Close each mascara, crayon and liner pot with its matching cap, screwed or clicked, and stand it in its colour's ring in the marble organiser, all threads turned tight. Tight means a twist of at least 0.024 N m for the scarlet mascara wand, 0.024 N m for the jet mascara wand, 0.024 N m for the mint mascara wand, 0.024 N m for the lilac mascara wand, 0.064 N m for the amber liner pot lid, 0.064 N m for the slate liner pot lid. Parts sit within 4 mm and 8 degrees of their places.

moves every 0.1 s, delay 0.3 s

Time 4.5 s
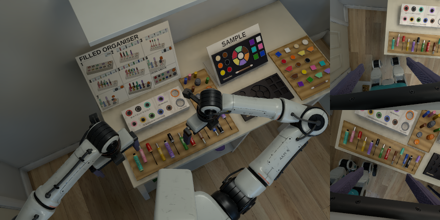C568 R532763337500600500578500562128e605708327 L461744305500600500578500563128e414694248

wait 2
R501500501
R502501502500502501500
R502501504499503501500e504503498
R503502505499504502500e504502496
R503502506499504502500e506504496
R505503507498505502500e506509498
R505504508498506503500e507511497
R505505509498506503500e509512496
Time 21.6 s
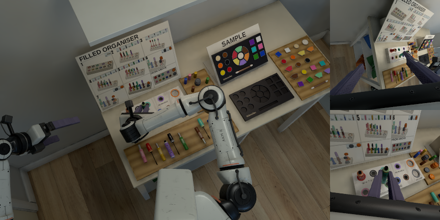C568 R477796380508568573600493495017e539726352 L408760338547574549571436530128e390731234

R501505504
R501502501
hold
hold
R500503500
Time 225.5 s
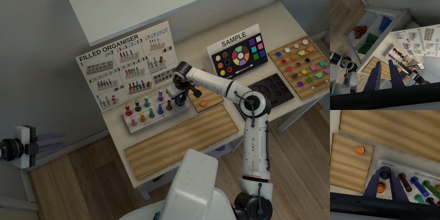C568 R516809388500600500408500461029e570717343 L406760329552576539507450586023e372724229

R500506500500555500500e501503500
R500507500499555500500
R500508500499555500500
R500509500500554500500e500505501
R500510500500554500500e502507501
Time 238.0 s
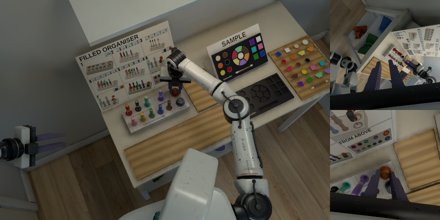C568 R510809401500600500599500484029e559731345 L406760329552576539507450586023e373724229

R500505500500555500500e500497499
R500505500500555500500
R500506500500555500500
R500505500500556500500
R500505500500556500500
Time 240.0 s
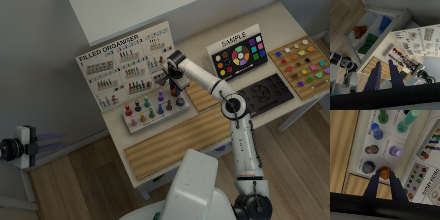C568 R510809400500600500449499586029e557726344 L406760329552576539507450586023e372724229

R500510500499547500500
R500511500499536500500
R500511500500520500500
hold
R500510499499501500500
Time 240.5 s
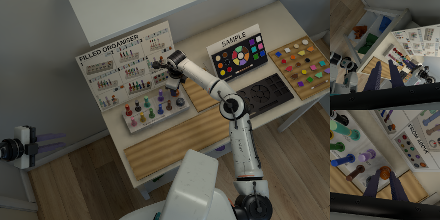C568 R510809401500600500546500589029e556725344 L406760328552576539507450586023e373724229

hold
R500509499
R500505499
R500501499499500500510
R500500499499500500508
hold
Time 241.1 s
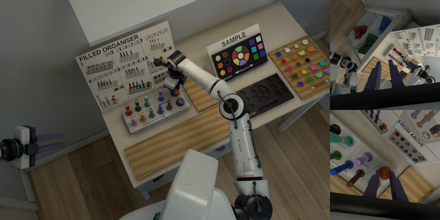C568 R510809401500600501551500586029e556725344 L406760328552576539507450586023e373724229

hold
R500500500500498500500
R500499500500488500500
R501499500500476500500
R501500500500465500500
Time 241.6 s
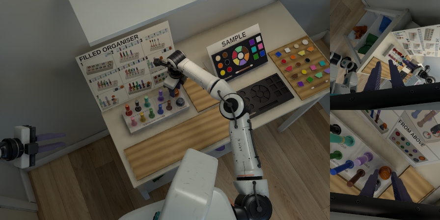C568 R510809400500600500551500586037e556724344 L406760329552576539507450586023e372724229

R500501500500457500500
R500500500500454500500
R500500501500454500500
R500500500500454500500
R500500500501454500500
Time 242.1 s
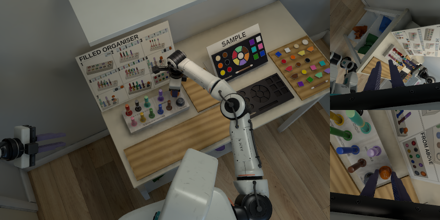C568 R510809400500600500493500600037e557726344 L406760329552576539507450586023e373724229

R500500500500453500500
R500501500500455500500e499500500
R499500500500462500500
R500499500500470500463
R500500500500483500500
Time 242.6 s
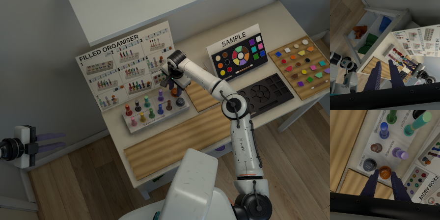C568 R510809400500600500418500557037e558727344 L406760329552576539507450586023e373724229

hold
hold
hold
hold
R500501500500502500500
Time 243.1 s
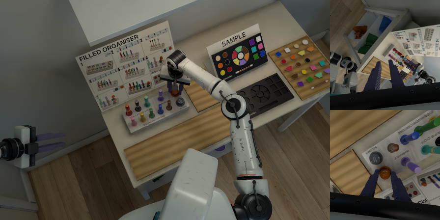C568 R510809400500600500403500524037e558727344 L406760329552576539507450586023e373724229

R500504500500512500500
R500507500500524500500
R500510500500535500500
R500512500500542500500
R500512500500545500500
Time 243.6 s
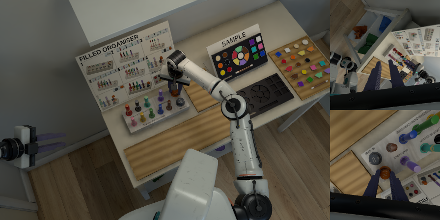C568 R510809400500600500405500532029e557727344 L406760329552576539507450586023e373724229

R500512500499546500500
R500511500499546500500
R501510500500547500500
R501510499500547500500
R501510499499545500500
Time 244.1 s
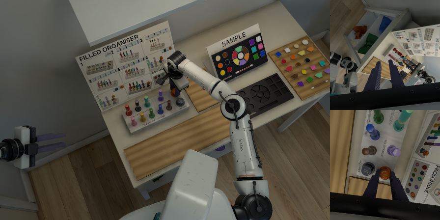C568 R510810401500600500462500593029e557727344 L406760328552576539507450586023e373724229

R500510499499538500500
R501510499499530500500
R501510499499517500500
R501510500499506499500
hold
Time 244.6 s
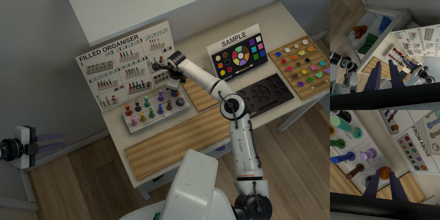C568 R510810401500600501535499594029e557725344 L406760328552576539507450586023e372724229

hold
R501505499
R501501499500500500510
R501500499499500500508
hold
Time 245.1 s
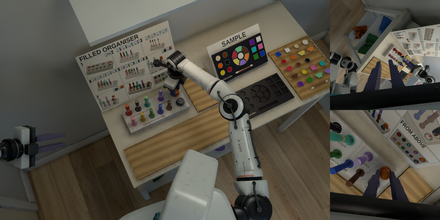C568 R510810401500600500549500587029e556725344 L406760329552576539507450586023e373724229

R500500500
R500498501
R500489500e499491499
R500477499
R502461496
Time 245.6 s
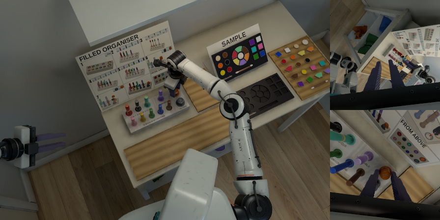C568 R510810400500600500549500587037e556725344 L406760329552576539507450586023e373724229

R505448491
R508442484
R511443478
R512451475
R512461475
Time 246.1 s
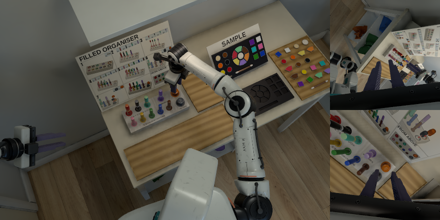C568 R511790398500600500549500587037e563710341 L406760329553576539507450586023e373724229

R509474481
R506485487
R503494493
hold
hold
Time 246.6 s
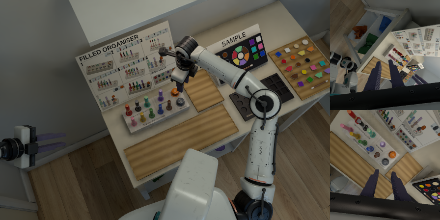C568 R517769387500600501549500587037e573699336 L406760329553576539507450586023e373724229

hold
R498500504500494500500
R495502510500487500500
R491518518500481500500
R488536525500477500500
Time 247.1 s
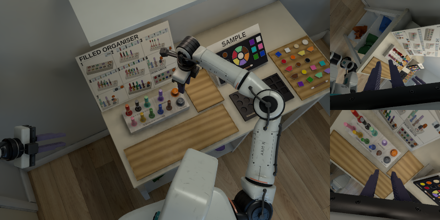C568 R517767385500600500547500588037e574698336 L406760329552576539507450586023e372724229

R487550526500477500500
R489557523501480500500
R492556517501485500500
R495549511501491500500
R497536506501496501500
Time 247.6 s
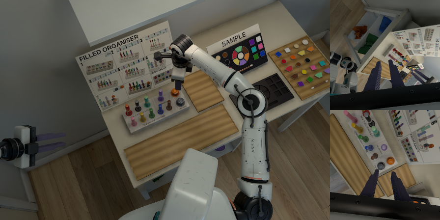C568 R512781395500600499515501599037e564709341 L406760329552576539507450586023e373724229

R499523503
R500511501501500500500
hold
hold
hold
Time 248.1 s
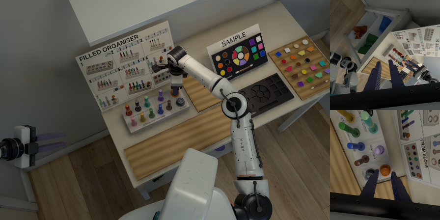C568 R510804400500600499499501600037e557723344 L406760329552576539507450586023e373724229

R500503500
R500507500
R500509500
R500508500
R500505500
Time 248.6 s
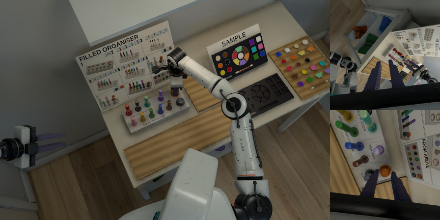C568 R510806400500600500499500600037e557724344 L406760329552576539507450586023e372724229

R500503500501500500463
R500502500
R500501501500500500500
R500500500
R500501500
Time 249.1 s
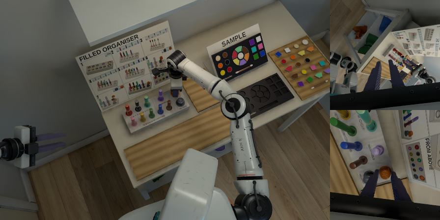C568 R510809400500600500499500600036e557726344 L406760329552576539507450586023e372724229

R500504500
R500508500500501500500
R500512500500506500500
R500515500499512500500
R500515500499520500500
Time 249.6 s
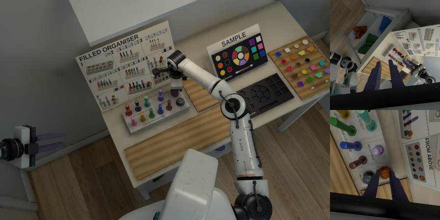C568 R510809400500600500499500600029e557726344 L406760329552576539507450586023e373724229

R501514500500526500500e499501500
R501513499500525500500e499499500
R501513499499521499500
R501513499499513499500
hold
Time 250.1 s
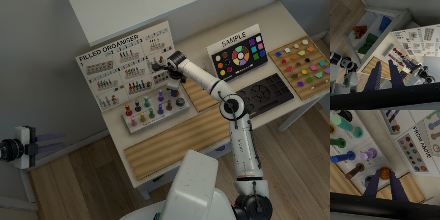C568 R510810401499600501531499595029e556726344 L406760328552575539507450586023e373724229

hold
R501507499
R501501499499500500510
R501500499499500500508
hold
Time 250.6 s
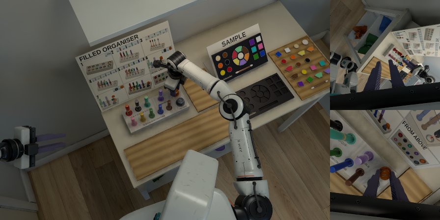C568 R510810401500600501546499589029e556725344 L406760329552576539507450586023e373724229

hold
R500498500
R500492500
R500485499500499500500
R502485495500492500500
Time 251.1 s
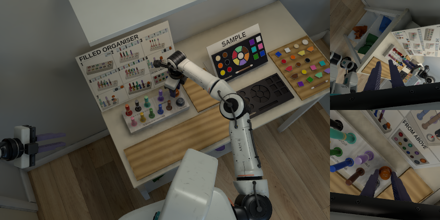C568 R510810400500600500545500589037e556724344 L406760329552576539507450586023e373724229

R505489490500485500500
R508494486500482500500
R509497484500481500500
R509500482500481500500
R508501482499482500500
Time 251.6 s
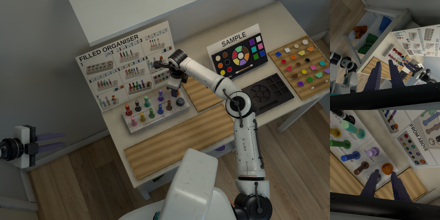C568 R511804397500600500531500595037e560720344 L406760329553576539507450586023e373724229

R506503487499487500500
R504504492500492500500
R502504496500496499500
hold
R500501499
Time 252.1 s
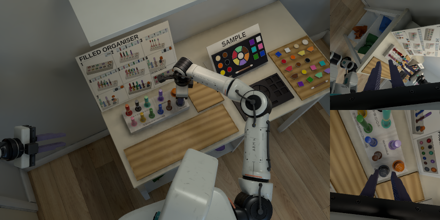C568 R516805389500600500500500600037e572716343 L406760329553576539507450586023e373724229

hold
hold
R500503500
R500506500
R500508500
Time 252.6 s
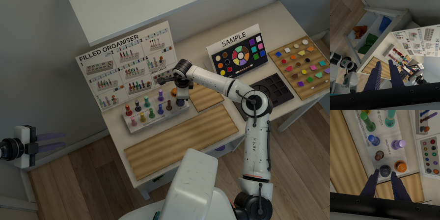C568 R516805388500600500499500600037e571716343 L406760329552576539507450586023e372724229

R500508501
R500506501
R500504500500500500463
hold
hold
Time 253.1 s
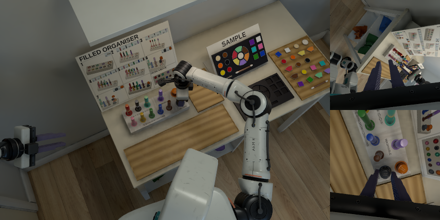C568 R516808388500600500499500600037e571718343 L406760329552576539507450586023e372724229

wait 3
R500501500
R500505500
R500509500500501501500
R500512500500506500500
R501515500500512500500
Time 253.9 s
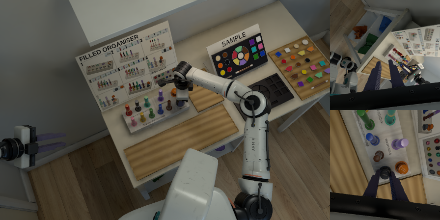C568 R516809388500600500499500600029e571718343 L406760329552576539507450586023e373724229

R501515500499520500500
R501513500499525500500
R501513499499525500500
R502513499499521500500
R502513499499513499500
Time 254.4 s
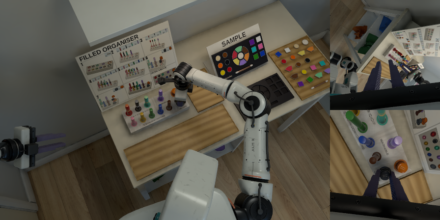C568 R515810388500600500522500598028e570718343 L406760328552576539507450586023e373724229

hold
hold
R502507499
R502501499499501500510
R502500499499501500508
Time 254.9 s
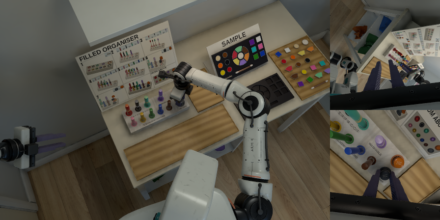C568 R515810389500600501545500589029e570718343 L406760328552575539507450586023e373724229

R501500499500500500500
hold
R500498500
R500488500
R500475499
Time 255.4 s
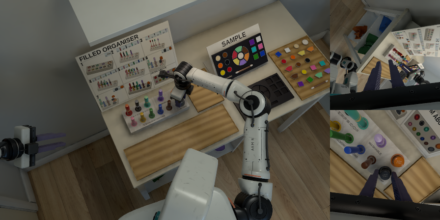C568 R516810388500600500546500589039e571718343 L406760329552576539507450586023e373724229

R502458496
R504446491
R507443485e513465486
R510447479e513460481
R512454476e513461478
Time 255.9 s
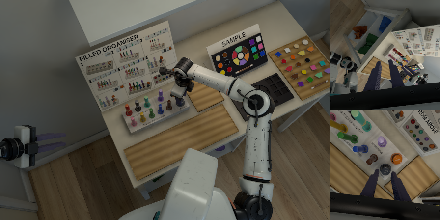C568 R516799387500600500546500589037e573712341 L406760329553576539507450586023e373724229

R512461475e511466478
R510473480e509475481
R507484486e505484487
R504493493
hold
